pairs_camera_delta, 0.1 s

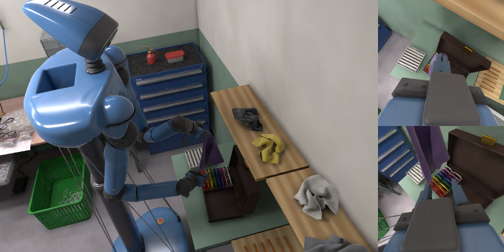R 75 254 1531, 45 -15 88, 88 26 -41, 51. L 100 44 1524, 66 25 71, 53 52 -67, 2. Base. Camera 1463, -9 -75 -66

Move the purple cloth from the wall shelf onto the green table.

R: position x=+1 y=-3 z=+0 rotation rx=+0.1 ry=+1.4 rz=+0.6 | L: position x=+3 y=+0 z=-2 rotation rx=-0.4 ry=-3.4 rz=-2.9 grip=-1 | base forward=+0 left=+0 turn_left=+0.0
